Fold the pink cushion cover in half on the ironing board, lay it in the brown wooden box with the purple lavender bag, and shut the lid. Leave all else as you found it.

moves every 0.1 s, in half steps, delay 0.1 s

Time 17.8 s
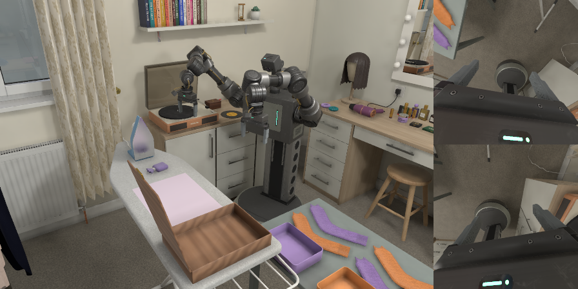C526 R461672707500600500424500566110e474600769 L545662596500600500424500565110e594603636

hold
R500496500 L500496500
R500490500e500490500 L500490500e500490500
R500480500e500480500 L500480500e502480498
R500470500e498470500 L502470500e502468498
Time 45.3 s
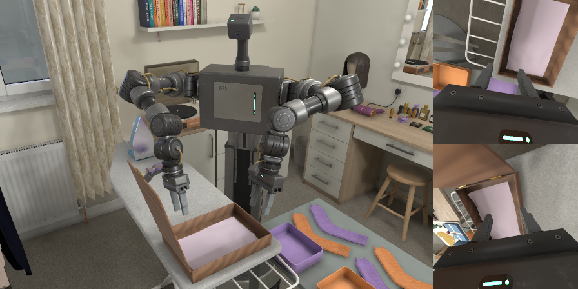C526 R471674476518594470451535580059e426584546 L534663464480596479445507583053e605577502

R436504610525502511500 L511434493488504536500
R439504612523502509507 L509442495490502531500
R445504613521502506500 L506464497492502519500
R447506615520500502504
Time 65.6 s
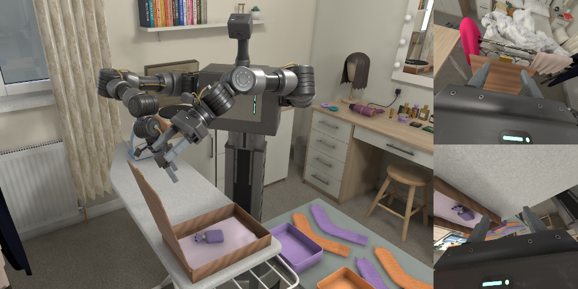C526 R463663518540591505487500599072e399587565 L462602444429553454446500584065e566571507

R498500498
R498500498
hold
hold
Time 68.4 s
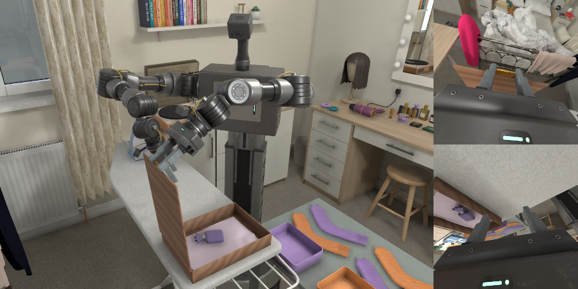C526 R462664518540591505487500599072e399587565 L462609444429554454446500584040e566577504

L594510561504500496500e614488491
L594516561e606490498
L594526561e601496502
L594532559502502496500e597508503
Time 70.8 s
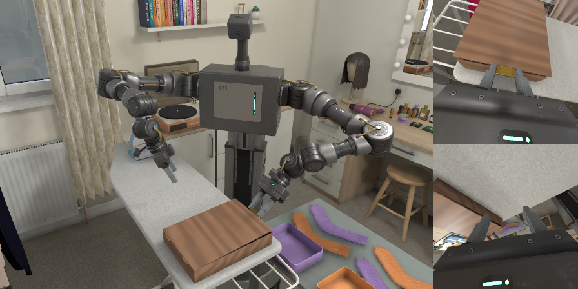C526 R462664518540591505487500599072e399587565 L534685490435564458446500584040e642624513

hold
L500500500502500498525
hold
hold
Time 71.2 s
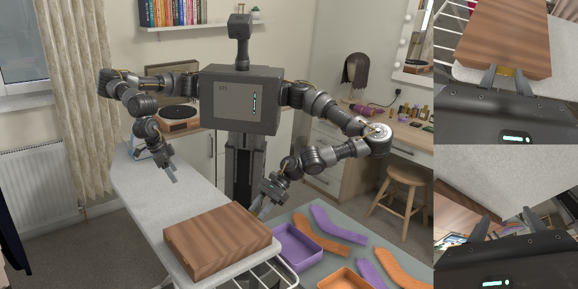C526 R462664518540591505487500599072e399587565 L534688490435564459446500584040e642625513

hold
hold
hold
L500498500
L515480510
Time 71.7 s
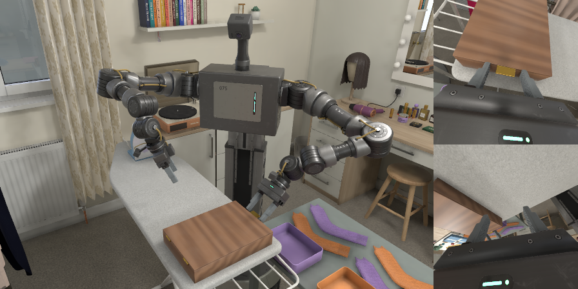C526 R462664518540591505487500599072e399587565 L535688490436565459446500584065e642624513

L535456522
L543424527
L537406524e534426516
L526404517e522422512
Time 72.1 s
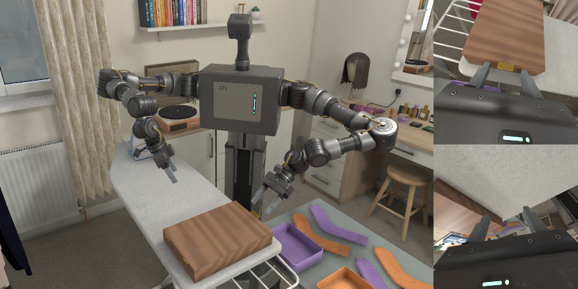C526 R462664518540591505487500599072e399587565 L540680493436564459446500584065e648619516

L518420512e513434511
L509448507e507458505
L504478504e502482502
Le500496500
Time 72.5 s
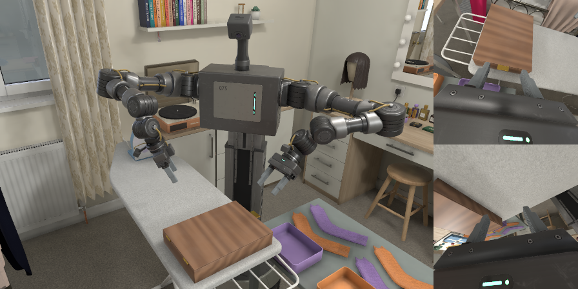C526 R462664518540591505487500599072e399587565 L544665496436564459446500584065e651606518

hold
hold
hold
hold
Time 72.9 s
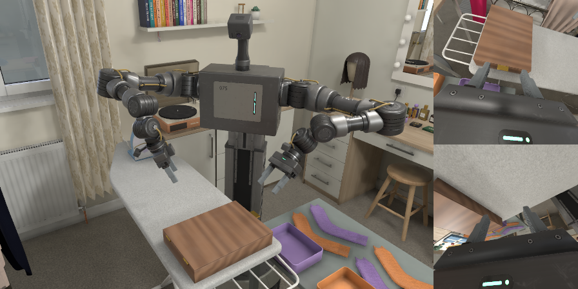C526 R462664518540591505487500599072e399587565 L544663496436565459446500584065e651606518

hold
L500500500
hold
hold
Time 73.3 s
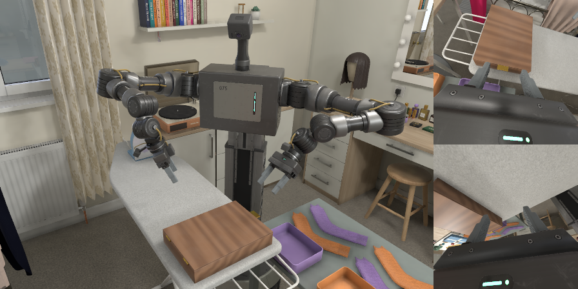C526 R462664518540591505487500599072e399587565 L544663496436565459446500584065e651606518

hold
hold
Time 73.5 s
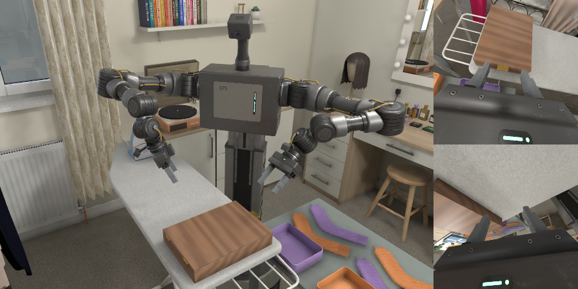C526 R462664518540591505487500599072e399587565 L544663496436565459446500584065e651606518

L500500500
done
